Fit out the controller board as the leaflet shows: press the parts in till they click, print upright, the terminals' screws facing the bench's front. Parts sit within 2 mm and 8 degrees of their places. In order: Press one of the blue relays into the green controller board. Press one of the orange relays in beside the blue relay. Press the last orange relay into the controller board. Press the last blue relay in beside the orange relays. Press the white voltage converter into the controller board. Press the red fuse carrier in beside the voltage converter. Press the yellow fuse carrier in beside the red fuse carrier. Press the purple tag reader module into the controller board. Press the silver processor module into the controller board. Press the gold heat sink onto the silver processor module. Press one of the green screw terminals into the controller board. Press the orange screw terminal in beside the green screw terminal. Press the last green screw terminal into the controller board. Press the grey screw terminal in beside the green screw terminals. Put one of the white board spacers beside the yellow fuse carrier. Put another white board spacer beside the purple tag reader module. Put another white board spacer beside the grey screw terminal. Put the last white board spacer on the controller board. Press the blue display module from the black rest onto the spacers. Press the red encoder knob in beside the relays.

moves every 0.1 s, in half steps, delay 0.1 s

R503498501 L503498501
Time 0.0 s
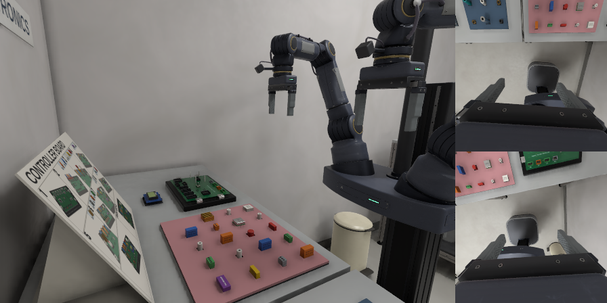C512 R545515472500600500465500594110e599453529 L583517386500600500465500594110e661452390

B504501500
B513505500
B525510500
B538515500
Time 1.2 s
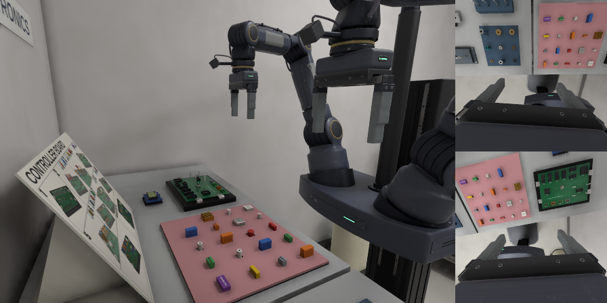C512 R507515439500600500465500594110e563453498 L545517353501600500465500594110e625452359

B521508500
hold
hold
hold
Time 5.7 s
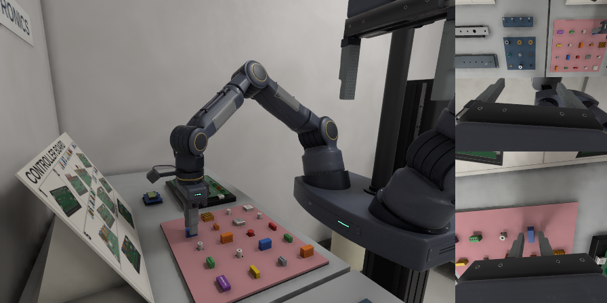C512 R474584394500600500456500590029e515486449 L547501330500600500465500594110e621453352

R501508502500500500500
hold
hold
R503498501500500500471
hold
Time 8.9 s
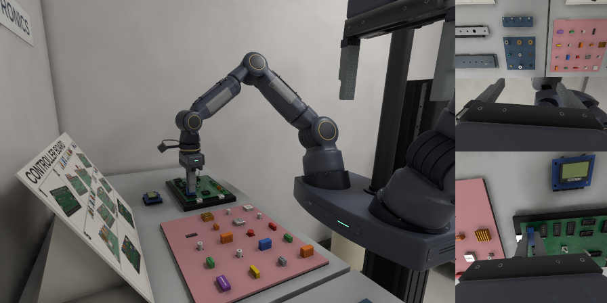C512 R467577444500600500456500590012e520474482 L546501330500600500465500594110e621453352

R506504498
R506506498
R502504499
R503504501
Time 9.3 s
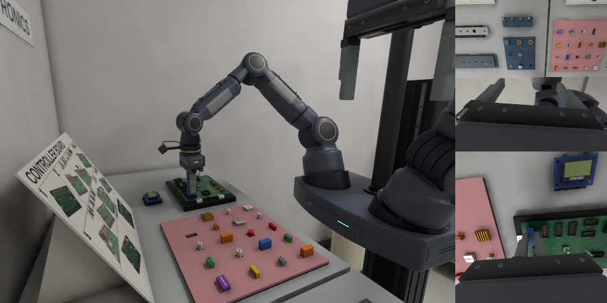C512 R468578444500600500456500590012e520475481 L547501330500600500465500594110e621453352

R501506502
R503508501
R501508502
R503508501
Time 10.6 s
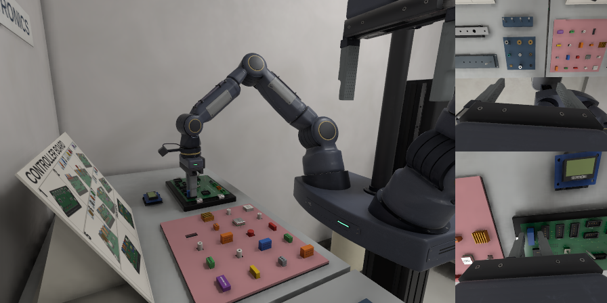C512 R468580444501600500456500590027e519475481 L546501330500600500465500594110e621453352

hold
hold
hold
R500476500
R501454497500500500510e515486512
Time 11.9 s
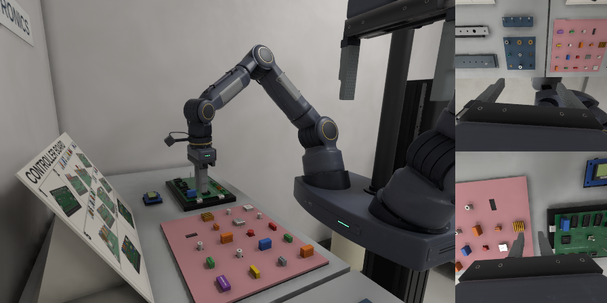C512 R479568422500600500456500590029e524470472 L546501330500600500465500594110e621453352

R553504405
R551508407
R552520409
R548530415
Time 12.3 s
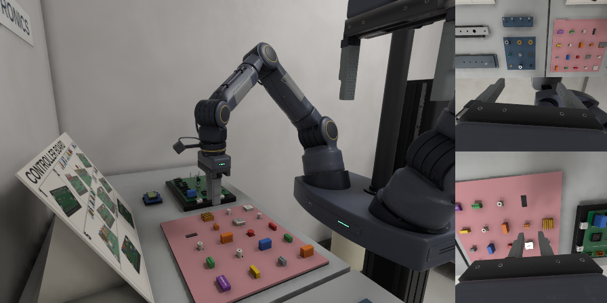C512 R488569404500600500456500590029e525471460 L547501330500600500465500594110e621453352

R534538438
R521540461498500501500
R511534484e488520483
R503522497
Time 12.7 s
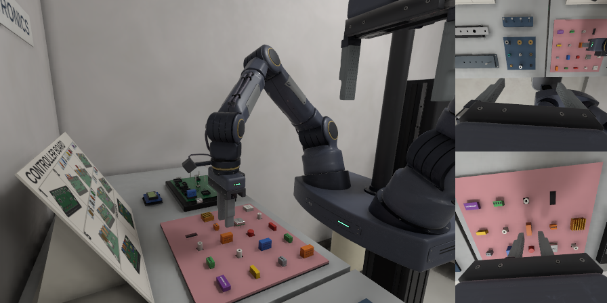C512 R497576389500600501456500590029e524476448 L547501330500600500465500594110e621453352

hold
hold
R503498501
hold
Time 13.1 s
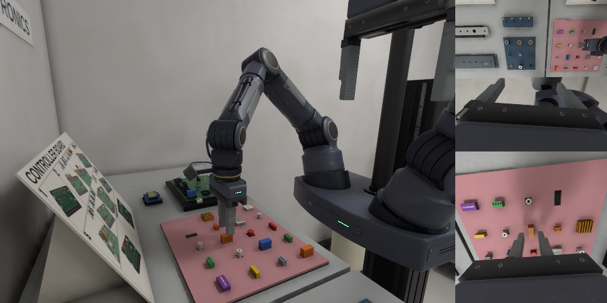C512 R497580387500600500456500590029e523478447 L547501330500600500465500594110e621453352

R501500502
R501510502
R501522504
R501528504
R501526502
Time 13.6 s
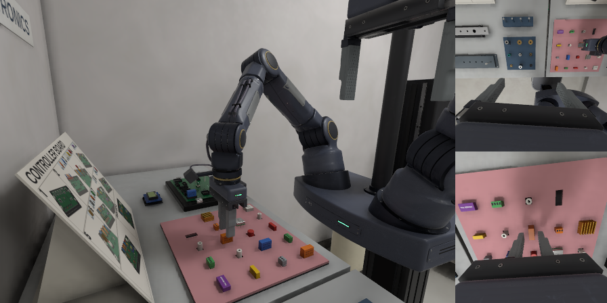C512 R497582387500600500456500590029e522478447 L547501330500600500465500594110e621453352

R501516502
R501508502
hold
R503500501
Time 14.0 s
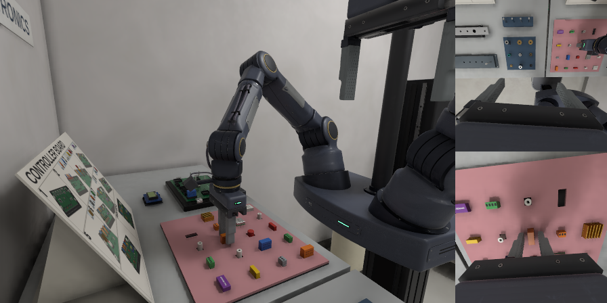C512 R497586387500600500456500590029e521480445 L547501330500600500465500594110e621453352

R503498501500500500471
hold
hold
hold
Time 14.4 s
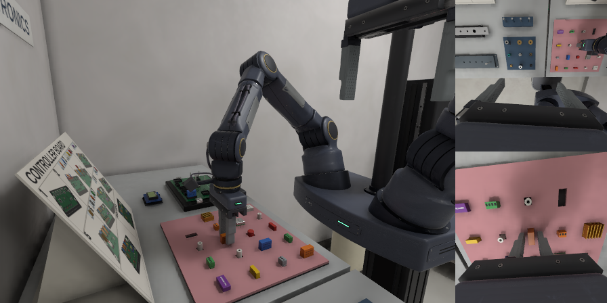C512 R497586387500600500456500590019e521480445 L547501330500600500465500594110e621453352

hold
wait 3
R501484502
R499468504
R496452512
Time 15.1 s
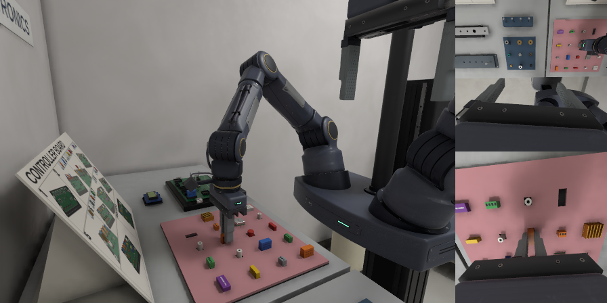C512 R497585387500600500456500590012e521480445 L547501330500600500465500594110e621453352

R488448527
R476448550
R464454571
R457464588500500500500
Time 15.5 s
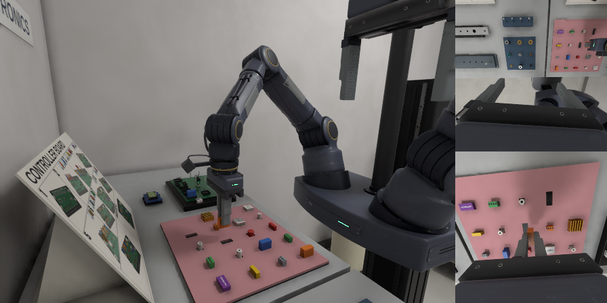C512 R495575392500600500456500590012e524475452 L547501330500600500465500594110e621453352

R453472593
R450482599
R450488599
R452494598
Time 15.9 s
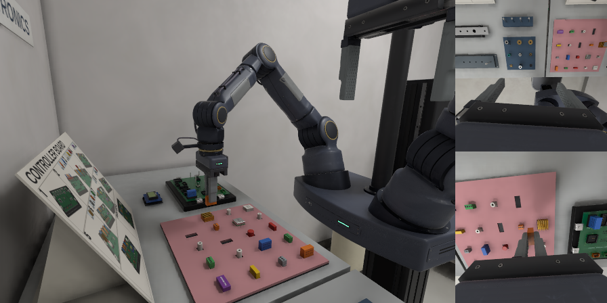C512 R485569411500600500456500590012e524470466 L547501330500600500465500594110e621453352

R452498596
R450500599
R449498599e494508552
R451498594
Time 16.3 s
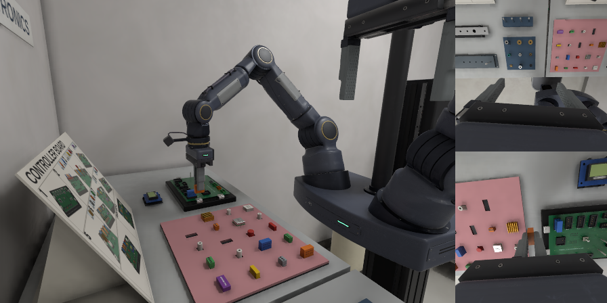C512 R475569431500600500456500590012e524470477 L547501330500600500465500594110e621453352

R455502587
R467514566
R479528545
R490538522
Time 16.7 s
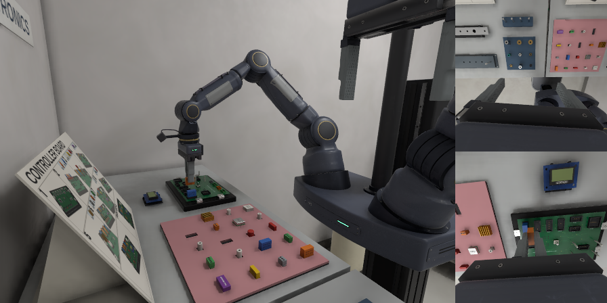C512 R466569447500600500456500590012e523472485 L546501330500600500465500594110e621453352

R498536507
R502522499
hold
hold
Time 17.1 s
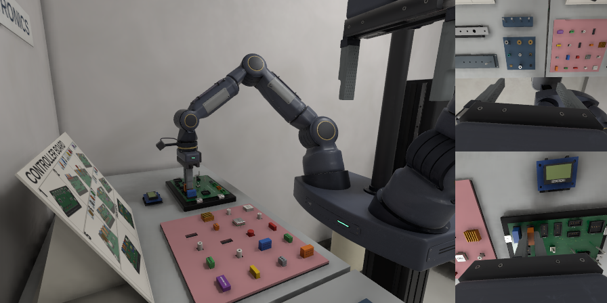C512 R464577451500600500456500590012e520475485 L546501330500600500465500594110e621453352

R503504501
R502510499
R503512501
R503508501
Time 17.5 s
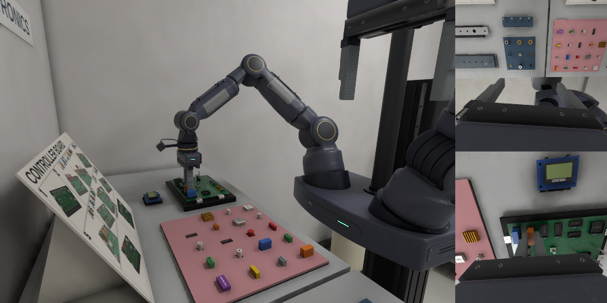C512 R464578451500600500456500590012e520476485 L547501330500600500465500594110e621453352

R503508501
R502508499
R502510499
R503512501
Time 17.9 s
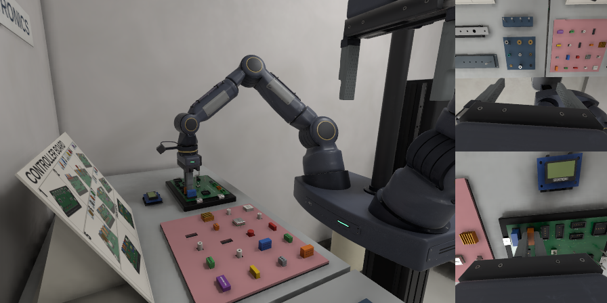C512 R464580451500600500456500590012e519476485 L547501330500600500465500594110e621453352

hold
hold
R503506501
R503500501500498500514
R503500501500498500507
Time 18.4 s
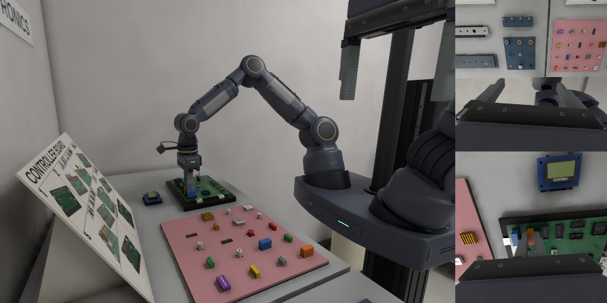C512 R464580451500600500456500590012e519476485 L547502330500600500465500594110e621453352

hold
hold
hold
hold
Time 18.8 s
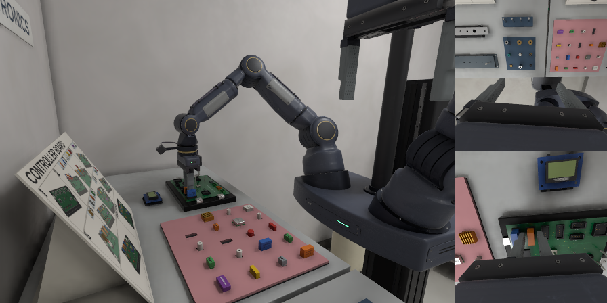C512 R464580451500600500455500589022e519476485 L546501330500600500465500594110e621453352

hold
hold
R502476499
R504454499500500500510
R516442486
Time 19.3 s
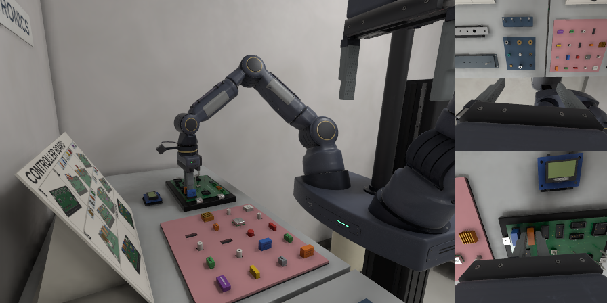C512 R464579451500600500455500589019e519476485 L546501330500600500465500594110e621453352

R534448470
R555466448
R568482433
R579494426
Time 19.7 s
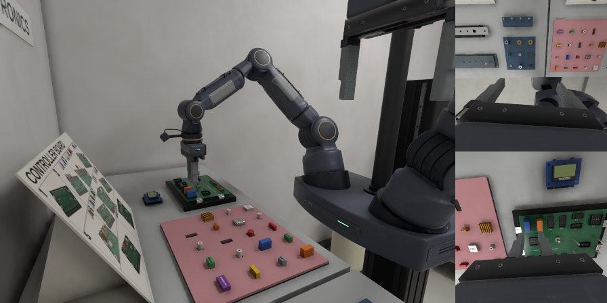C512 R468569447500600500455500589029e525470484 L547501330500600500465500594110e621453352

R581496425
R581498425
R579498426e511490471
R581500425
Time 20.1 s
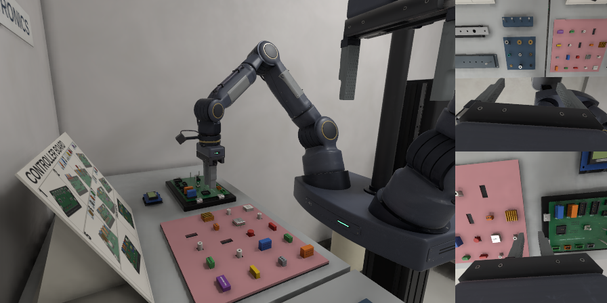C512 R484568432500600500455500589029e529466478 L547501330500600500465500594110e621453352

R581500425
R581500425
R579500427
R579500427
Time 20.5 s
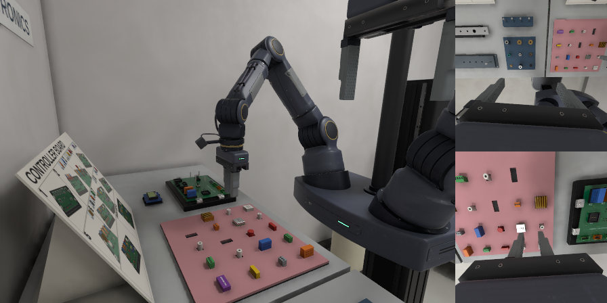C512 R502568414500600500455500589029e532464470 L547501330500600500465500594110e621453352

R579502427
R581506425
R581508425
R579510426
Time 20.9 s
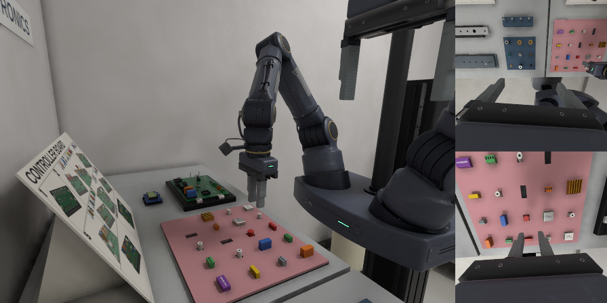C512 R516569400500600500455500589029e535463459 L547501330500600500465500594110e621453352

R577514428498500501500
R575518429e515518432
R573524434e515522432
R556530448e512522439
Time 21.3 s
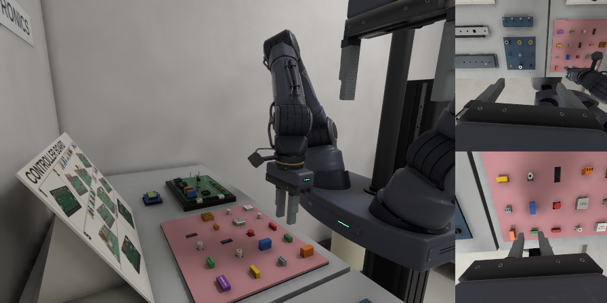C512 R534572383500600500455500589029e538466445 L547501330500600500465500594110e621453352

R541532463e510520453
R520528483500502500500
R508520497
R501510502
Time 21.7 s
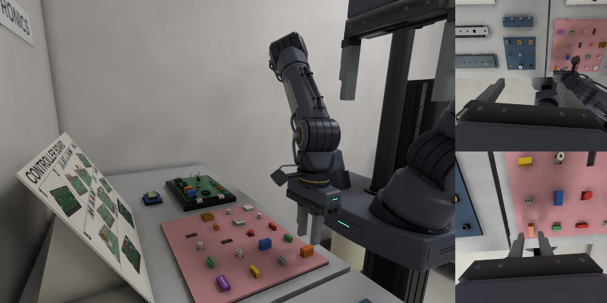C512 R543578374500600500455500589029e541470434 L547502330500600500465500594110e621453352

hold
hold
hold
R501510504
R501522504
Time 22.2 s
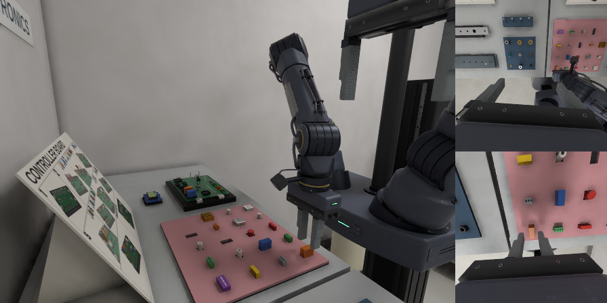C512 R543580374500600500456500590029e540470433 L547501330500600500465500594110e621453352

R501528504
R501526504
R501518504
R501508502
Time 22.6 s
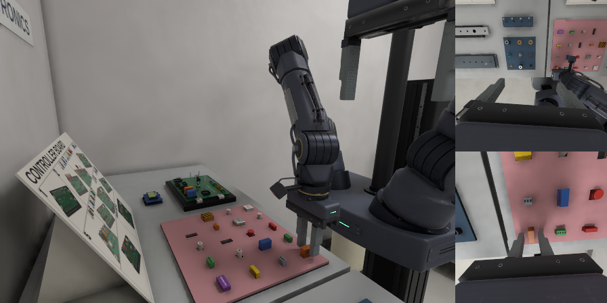C512 R543585374500600501456499590029e540473431 L547501330500600500465500594110e621453352

R501502502
R501500502
R501500502498500501471
hold
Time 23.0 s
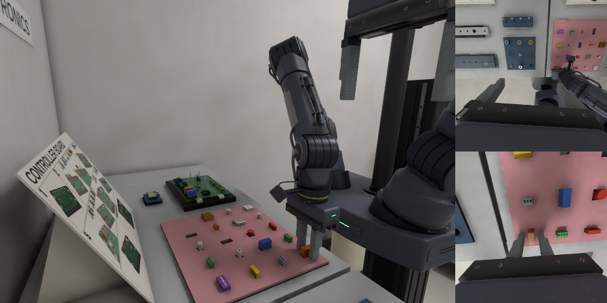C512 R543586374500600500456500590029e540473430 L547501330500600500465500594110e621453352

hold
hold
hold
hold
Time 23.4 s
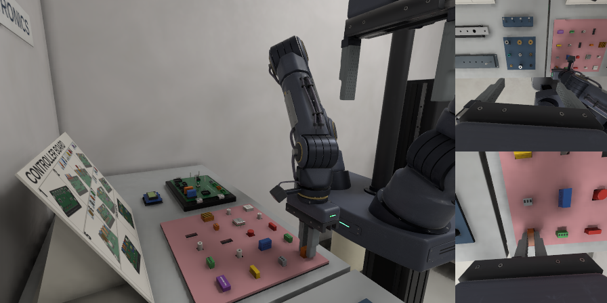C512 R543586374500600500456500590012e540473430 L547501330500600500465500594110e621453352

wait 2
R501482504
R499466504
R493452511
R482446521
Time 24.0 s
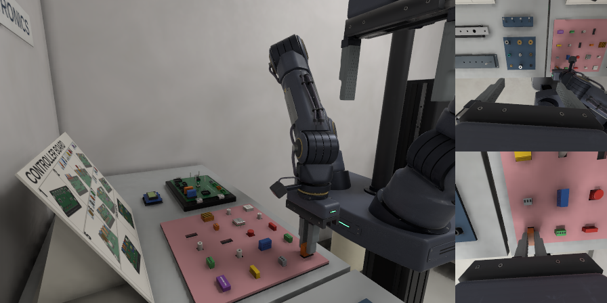C512 R543583374500600500456500590012e540471432 L547501330500600500465500594110e621453352

R466444537
R452448552
R438454567
R428462576
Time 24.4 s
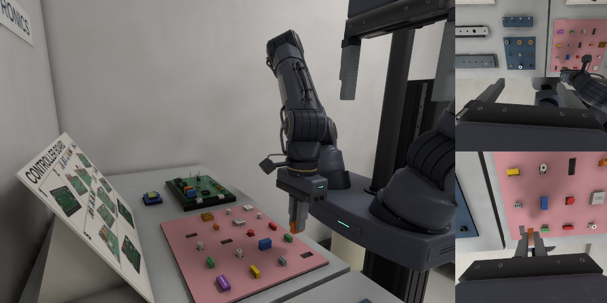C512 R536572381500600499456501590012e539466443 L547501330500600500465500594110e621453352

R425468579
R422474583
R422480583
R422486583e483500564
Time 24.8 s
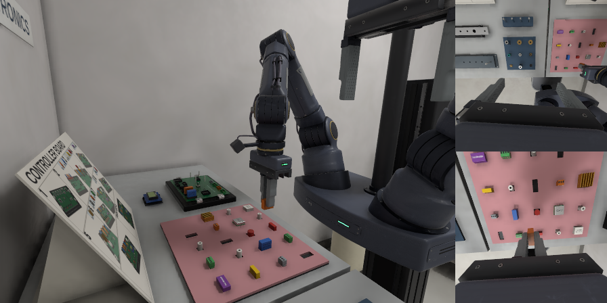C512 R523566394500600499456501590012e537462459 L547501330500600500465500594110e621453352

R421490581
R421494581
R418496584
R422498583
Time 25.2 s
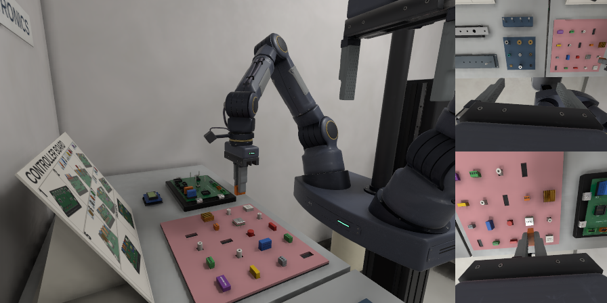C512 R504564413500600499456501590012e534462472 L547501330500600500465500594110e621452352

R420498583
R422498583
R422498583
R421500581
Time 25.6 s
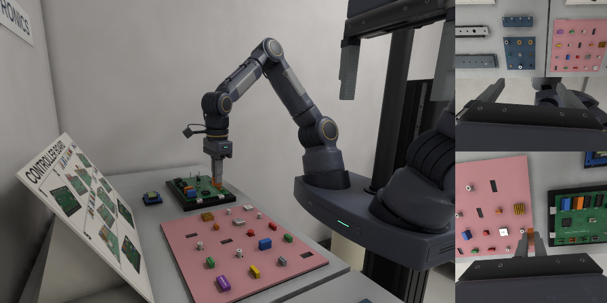C512 R490563428500600499456501590012e532464481 L547501330500600500465500594110e621452352

R420502583
R421506581
R426520577
R434538568
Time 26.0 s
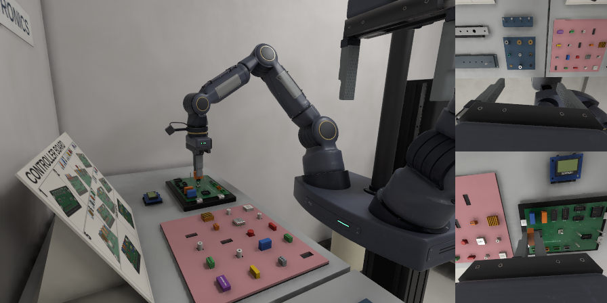C512 R473564445500600499456501590012e528467486 L546501330500600500465500594110e621452352

R453552549
R475552527
R491540511
R499526503
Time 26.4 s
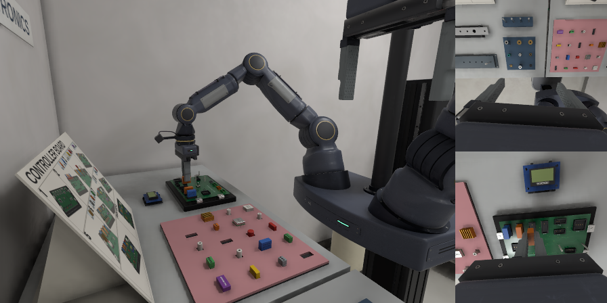C512 R461574458500600499456501590012e521474488 L546501330500600500465500594110e621452352

hold
R503504501
hold
hold
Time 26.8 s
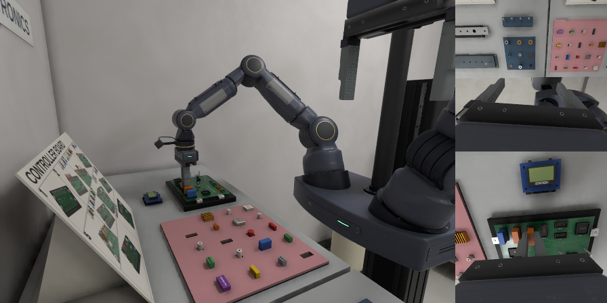C512 R460577458500600500456500590012e520476488 L547501330500600500465500594110e621452352

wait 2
R502498499
R503498497
hold
R502498499
hold
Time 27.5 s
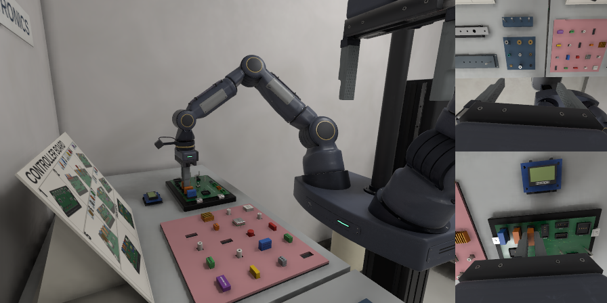C512 R460577458500600500456500590012e520476488 L546501330500600500465500594110e621452352

hold
R503504501
R503508501
R503510501
R501508502500498500500
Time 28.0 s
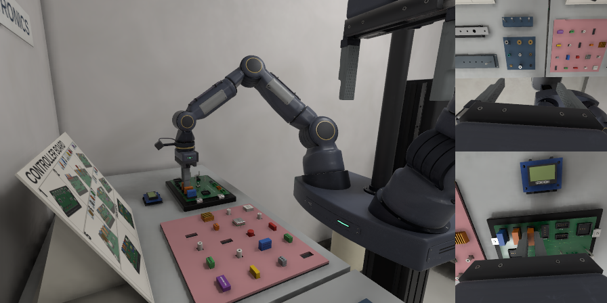C512 R460578458500600500456500590012e519476488 L546501330500600500465500594110e621452352

R501508502
R502506499500500500500
R502508499
R502508499
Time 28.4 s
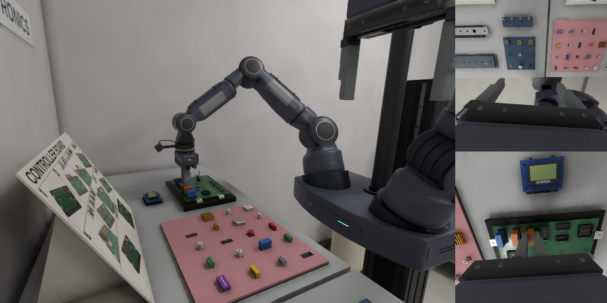C512 R460580458500600500455500589012e519477488 L547501330500600500465500594110e621452352

R503508501
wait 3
R503504501
R503500501500500500514
R503500501500500500507
hold
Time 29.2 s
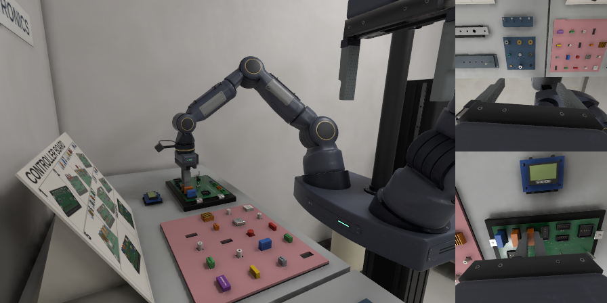C512 R460580458500600500455500589012e519477487 L546502330500600500465500594110e621452352

hold
hold
hold
hold
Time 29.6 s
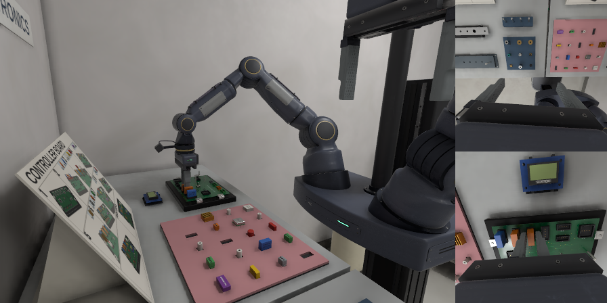C512 R460580458500600500455500589019e519477487 L546501330500600500465500594110e621452352

hold
R502474499
R503454497500500500510
R513444483
R529450465
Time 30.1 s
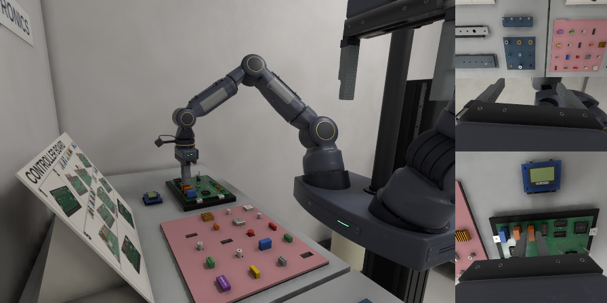C512 R461574458500600500455500589019e520475488 L546501330500600500465500594110e621452352

R546464443e522478489
R562482425
R569494416
R570496414
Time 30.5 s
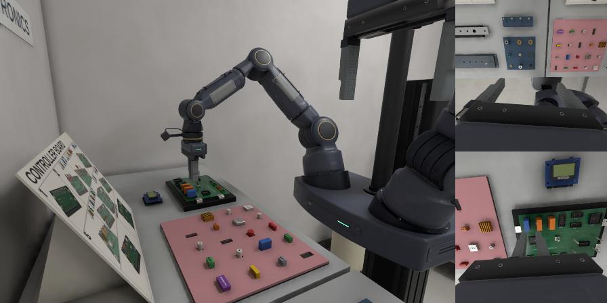C512 R469569447500600500455500589019e525470485 L547501330500600500465500594110e621453352

R569498414
R567500415
R567500417
R569500416
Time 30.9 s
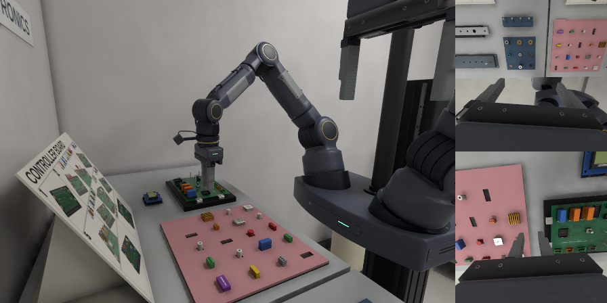C512 R484568427500600500455500589029e528467477 L547501330500600500465500594110e621453352

R569498416
R569498414
R567500415
R569500414
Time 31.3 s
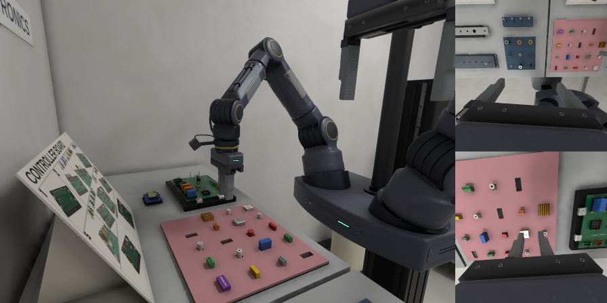C512 R498568409500600500455500589029e530466468 L547501330500600500465500594110e621453352

R567504417
R566508419
R565520422e502518436
R560530427
